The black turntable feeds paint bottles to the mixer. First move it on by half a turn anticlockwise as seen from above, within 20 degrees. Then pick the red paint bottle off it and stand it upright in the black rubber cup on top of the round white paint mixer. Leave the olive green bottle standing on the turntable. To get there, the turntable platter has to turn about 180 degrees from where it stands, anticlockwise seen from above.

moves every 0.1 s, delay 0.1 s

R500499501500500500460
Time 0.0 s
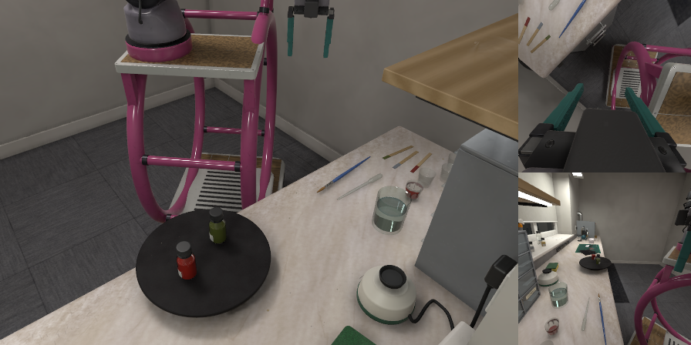C539 R532607499500600500401500512080e475466513

R498501496500500500460
R496503490500499500460
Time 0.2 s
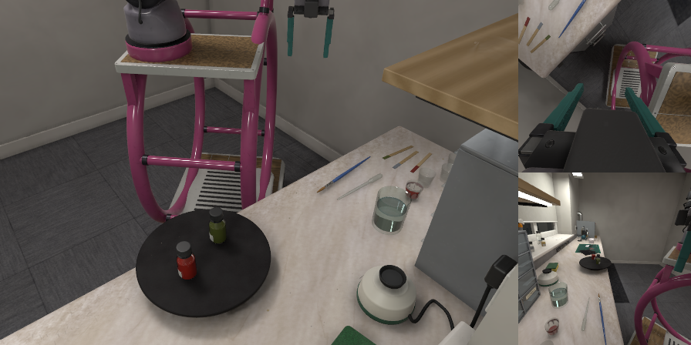C539 R531607498500600500401500512069e475466513

R493506478500498500460
R489509467500497500460
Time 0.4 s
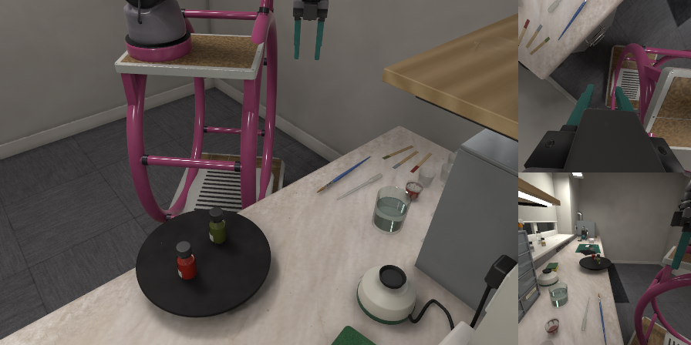C539 R530608494500600500401500511040e475466510

R485512458500496500500
R484514454500495500500
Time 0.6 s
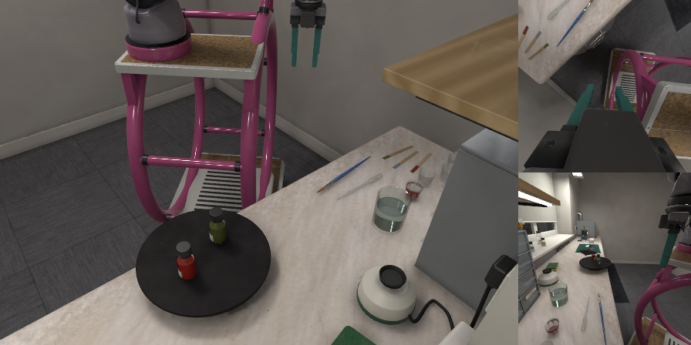C539 R527611485500600500400500508026e476468505

R484515451500494500500
R484515450499494500500
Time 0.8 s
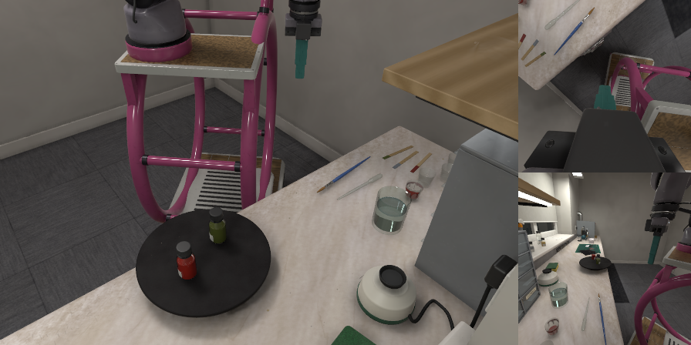C539 R524615474500600501400500503000e477470498

R483514451499494500500
R483514451500494500500
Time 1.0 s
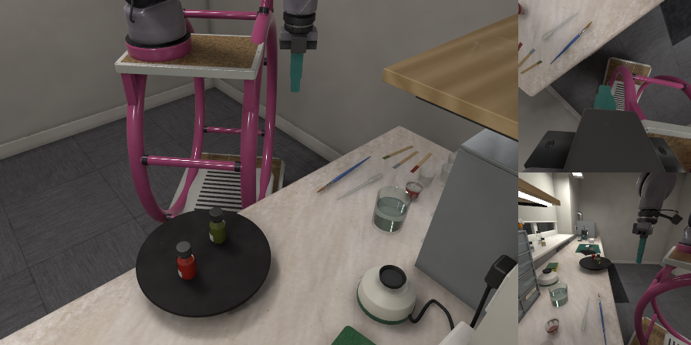C539 R520618464500600500400500499000e477472492

R483514451500493500500
R484514451499493500500
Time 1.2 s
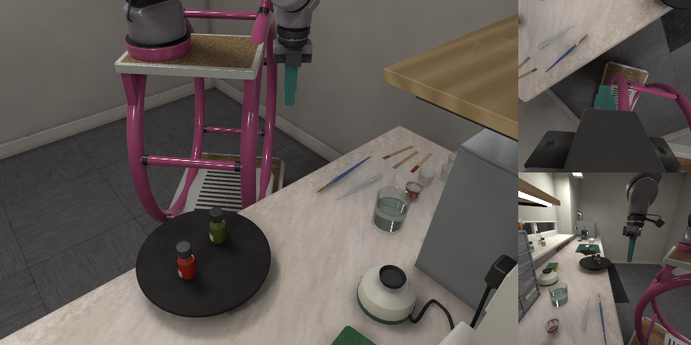C539 R516621453500600501400500494000e476475484

R484514452499493500500
R484515451499493500500
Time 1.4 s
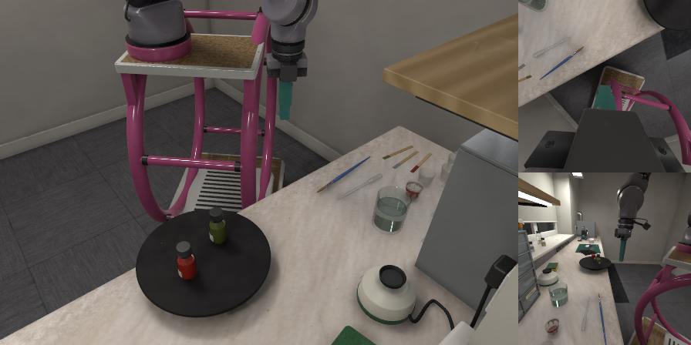C539 R513624442500600500401500488000e475478476

R483515451500493500500
R483514451500494500500
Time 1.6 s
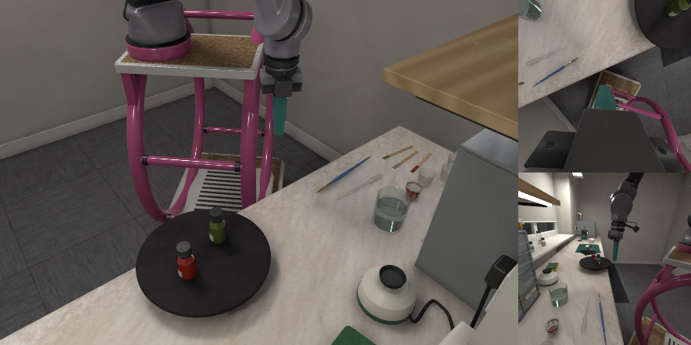C539 R509628432500600501401500483000e473482468

R484514451499494500500
R484514451499494500500
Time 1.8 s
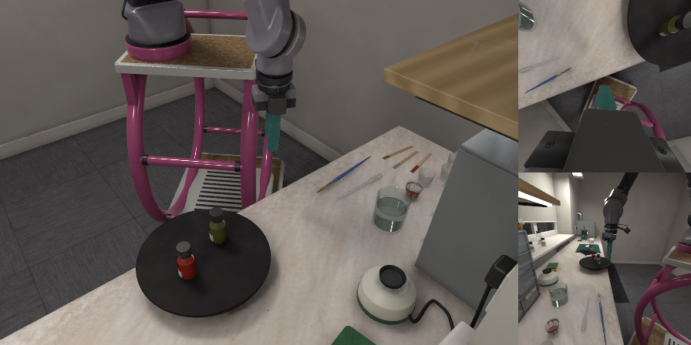C539 R506631421500600500402500479000e471486461

R484514451499495500500
R483515451499496499500
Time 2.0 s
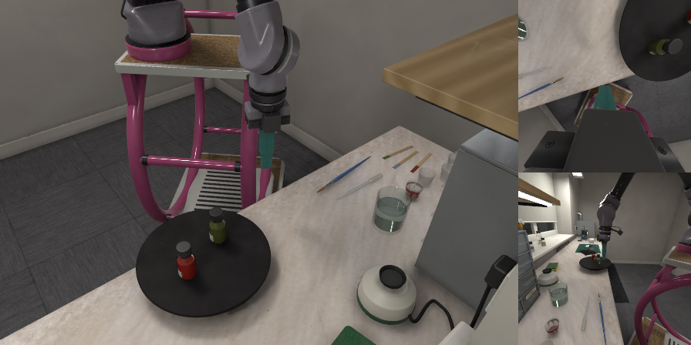C539 R502634410499600500403500475000e469491454

R485521455500496499500
R487528461
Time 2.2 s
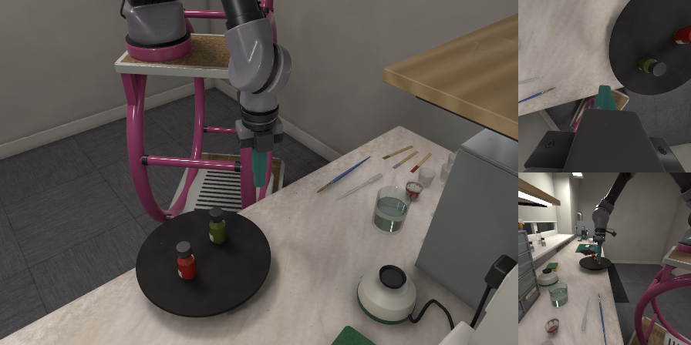C539 R498639400500600501404500472000e466497447

R491532472
R494532484
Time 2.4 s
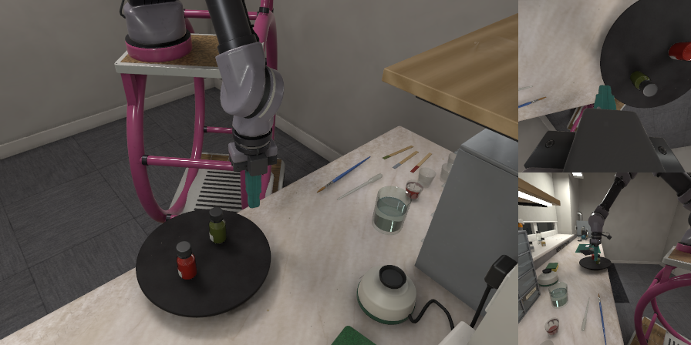C539 R496646393500600501404500471000e465504441

R497527493
R499519497499500500500
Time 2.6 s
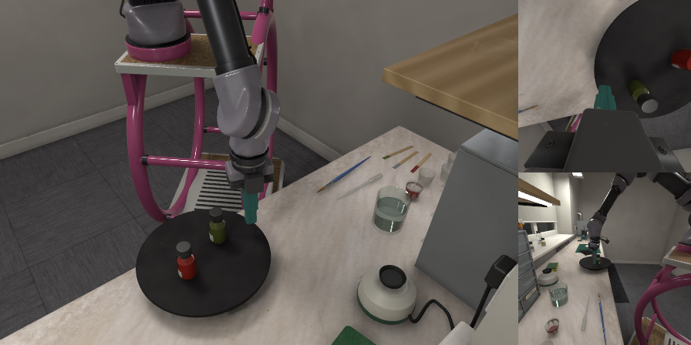C539 R495653391500600501404500472000e466509438

R500509500
hold
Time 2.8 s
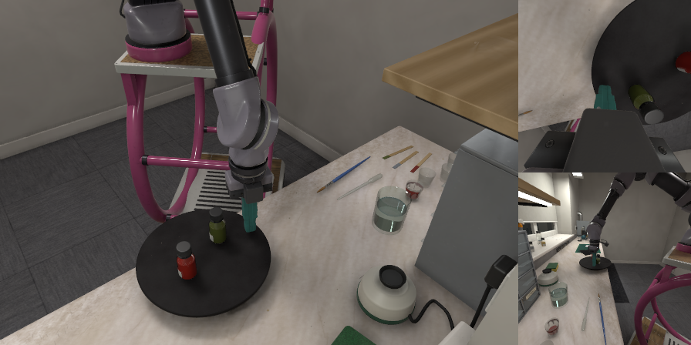C539 R495655391500600500404500472000e466511437

hold
R500499501
hold
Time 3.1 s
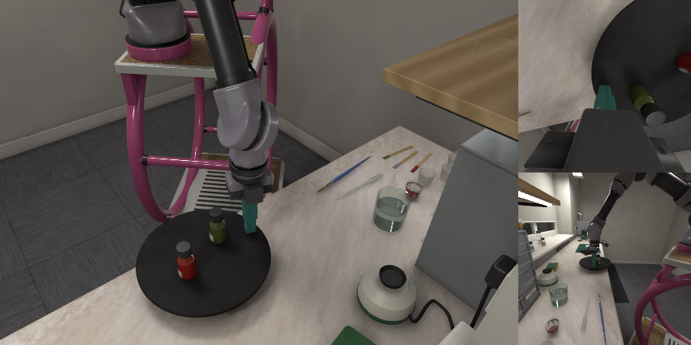C539 R495655391500600500404500472000e467511437

hold
R500498502
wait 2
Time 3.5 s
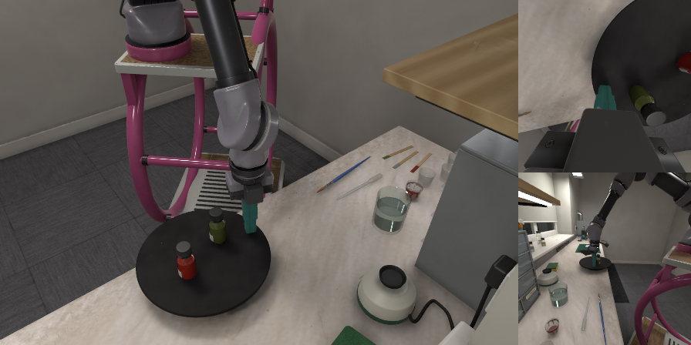C539 R495655391500600500404500472000e467511437

R500499500
R500502495
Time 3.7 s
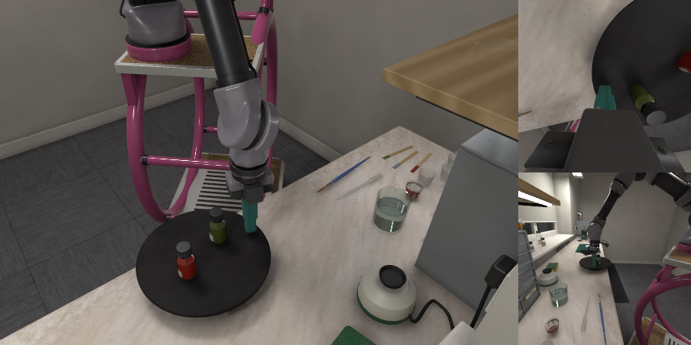C539 R496655391500600500404500472000e467511437

R500505490
R500506492
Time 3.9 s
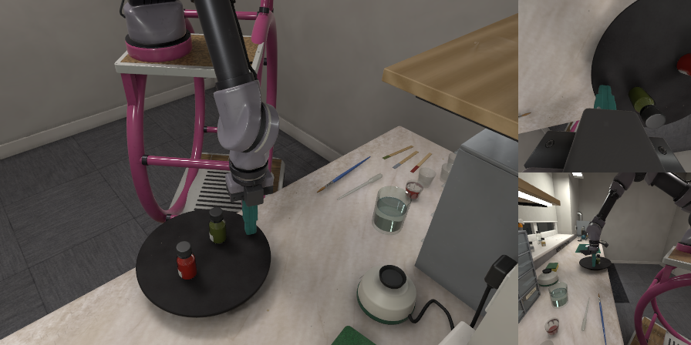C539 R495657389500600500404500472000e466513436

R500504498
R498501504
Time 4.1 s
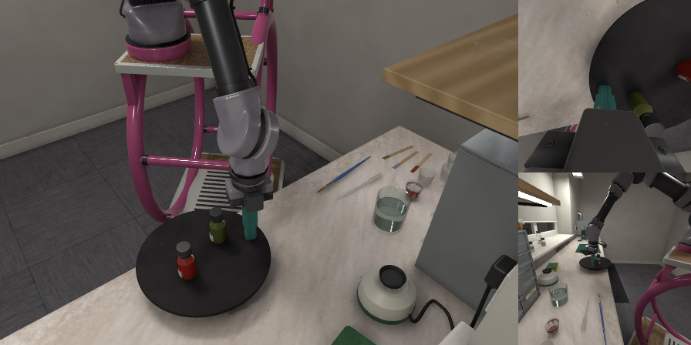C539 R496657388500600500404500472000e466514435

R496501508
R492501513
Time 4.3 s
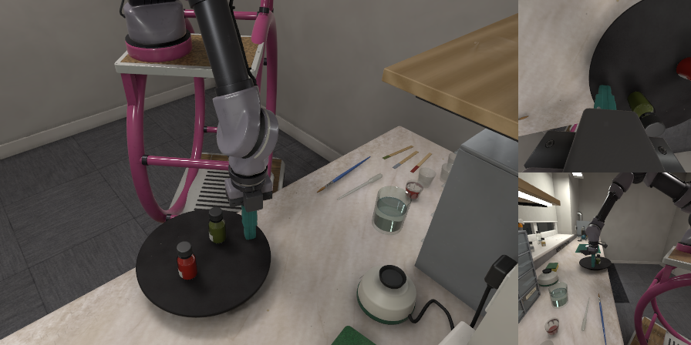C539 R495657389500600500404500471000e466513436

R487501517
R480501521
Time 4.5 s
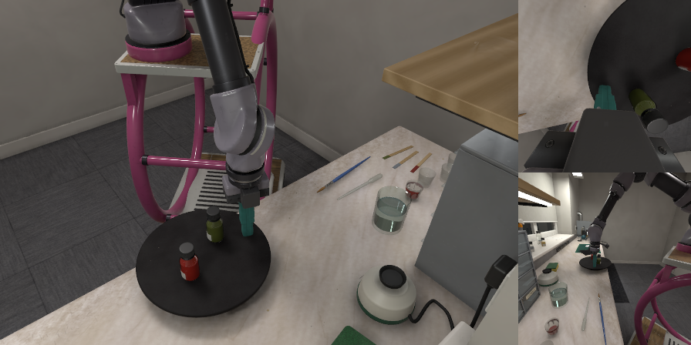C539 R492657393500600500404500471000e465511436

R473501523
R467501522
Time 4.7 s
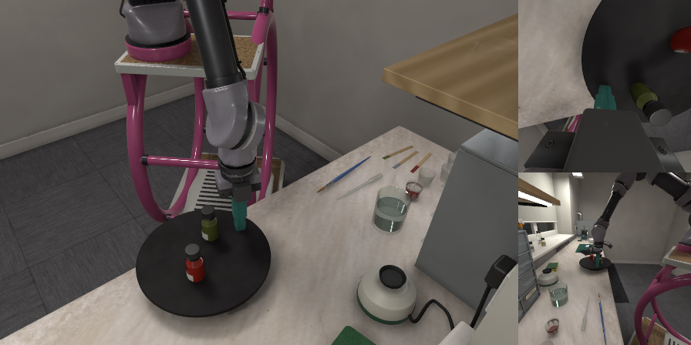C539 R487657397500600500404500471000e463508437

R462501518
R458501511
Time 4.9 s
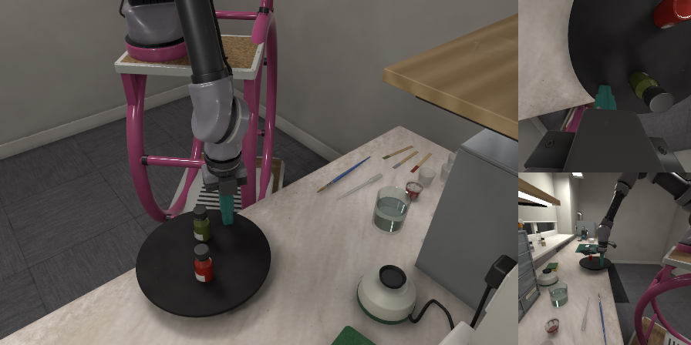C539 R479657400500600500404500471000e459506437

R457501504
R458501496
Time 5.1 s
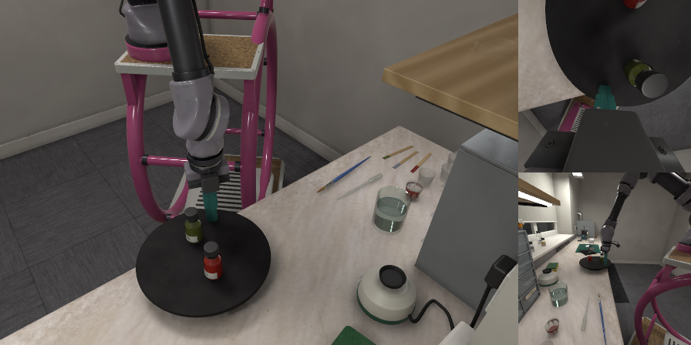C539 R470657401500600500404500471000e453505436

R460501489
R463501481
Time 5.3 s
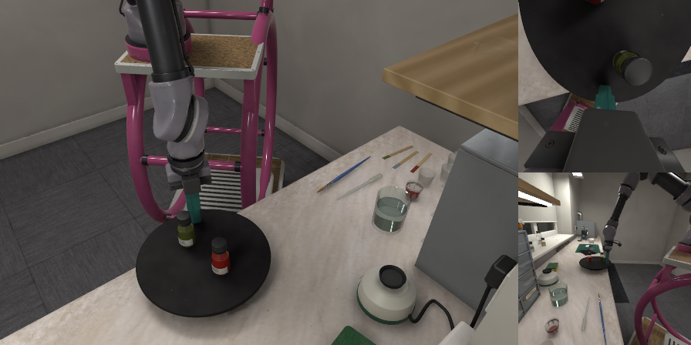C539 R462657398500600500404500471000e447505435

R466501475
R472501468
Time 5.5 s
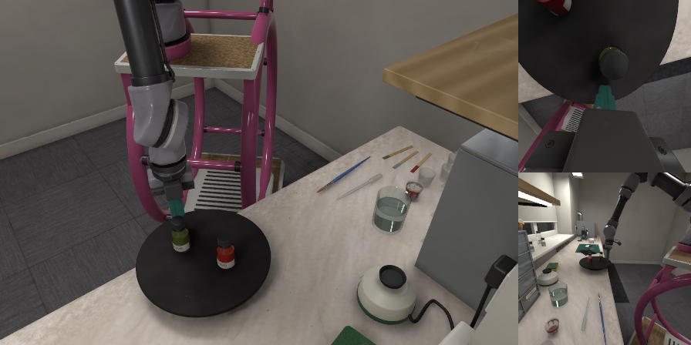C539 R455657393500600500404500471000e440506433

R479501464
R487501461
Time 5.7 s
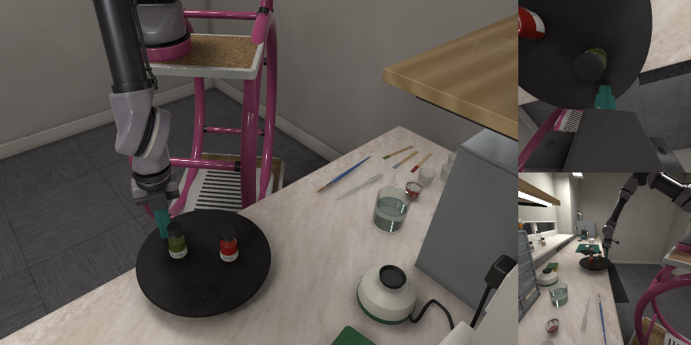C539 R450657385500600500404500471000e436509431

R493501460
R500501461
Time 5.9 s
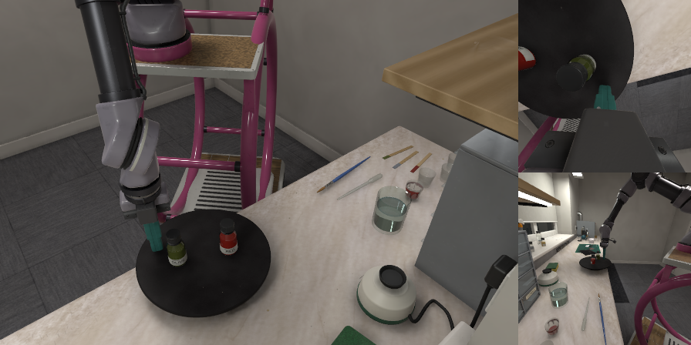C539 R449657377500600500404501471000e434513429

R505501464
R508501472
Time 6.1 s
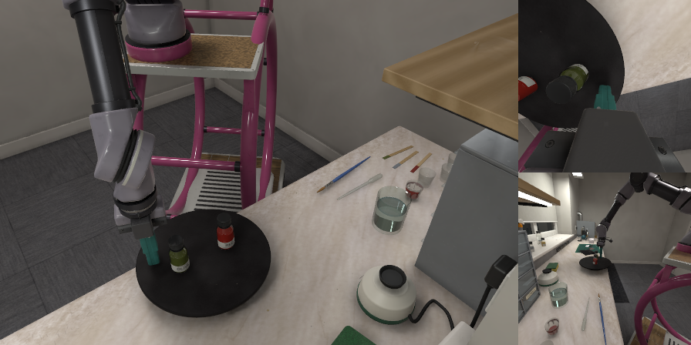C539 R450657369501600501404501471000e434517427

R508501479
R507501485
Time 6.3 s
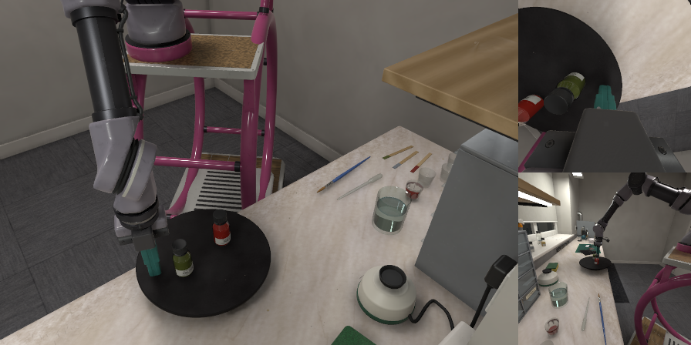C539 R452657364501600501404501471000e435520425

R505501490
hold
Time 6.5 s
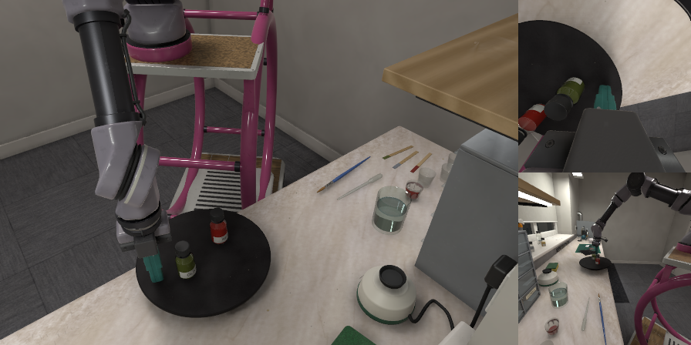C539 R453657362501600501404501471000e436522425

hold
R499501500
